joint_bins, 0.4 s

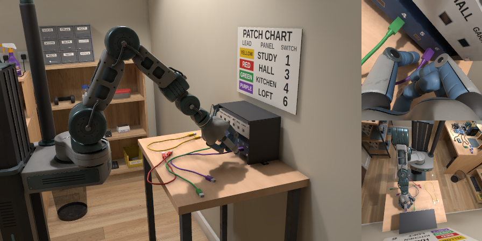R joints 66 -72 21 123 -1 -5 89, 625 -98 904, 66 8 -75, 12 -99 0, 18, tips 0 -18 158, -15 0 130, 0 18 158, 23 0 97. Torso joints 564. Base. Camera 233 -1149 1372, 18 94 -30, 98 -20 -4

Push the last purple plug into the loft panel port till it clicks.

129 119 106 143 141 134 143 28 128 128 128 128 128 128 128 128 128 128 128 128 128 128 128 128
